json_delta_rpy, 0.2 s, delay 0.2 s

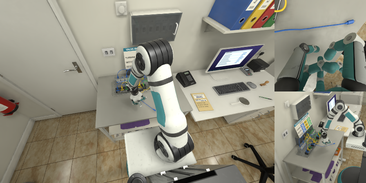R 470 70 932, -3 -19 -98, -91 40 -5, 27, tips 0 -17 145, 26 -8 108, 16 21 108, -12 17 147, 20 7 93. Base. Camera 14 173 1732, 58 -12 -81, -20 -98 0

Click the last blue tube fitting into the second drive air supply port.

{"arm": {"position": {"x": -9.7, "y": -12.9, "z": -1.7}, "rotation": {"roll": -5.1, "pitch": 3.0, "yaw": 5.3}}}
